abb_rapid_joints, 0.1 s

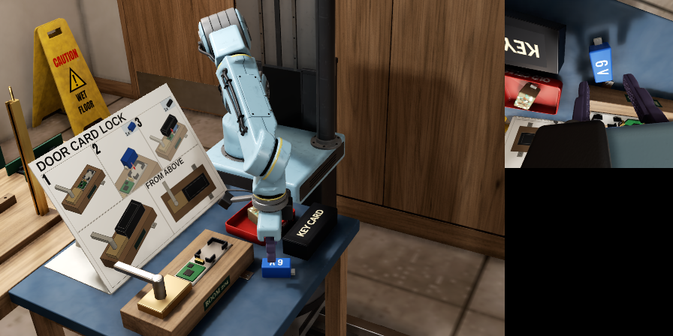R joints -24 44 21 81 -35 68 -87, 538 351 847, 0 0 -100, 89 45 0, 45. Torso joints 400. Camera 1418 889 1626, -72 -47 -51, -51 86 -6
MoveAbsJ [-24.1,43.7,20.7,81.3,-35.2,68.1,-87.2], vmax, fine, tool0;
g_MoveTo 45.4;
Set_torso [399.5];

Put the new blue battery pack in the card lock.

MoveAbsJ [-24.3,44.0,20.6,81.4,-35.1,67.6,-86.7], vmax, fine, tool0;
